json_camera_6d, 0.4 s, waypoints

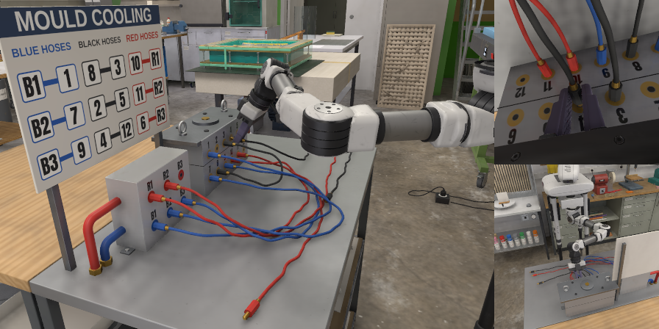R -23 -81 1157, -44 75 50, -37 35 -86, 15. Base. Camera 489, -2 -92 -38
{"arm": {"position": [-0.023, -0.081, 1.157], "rotation": [0.817, 0.563, -0.126, -0.373, 0.349, -0.860], "gripper": 0.015}, "base": [0.000, 0.000, 0.000]}

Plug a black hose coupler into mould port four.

{"arm": {"position": [-0.033, -0.082, 1.161], "rotation": [0.816, 0.565, -0.124, -0.372, 0.349, -0.860], "gripper": 0.000}, "base": [0.000, 0.000, 0.000]}
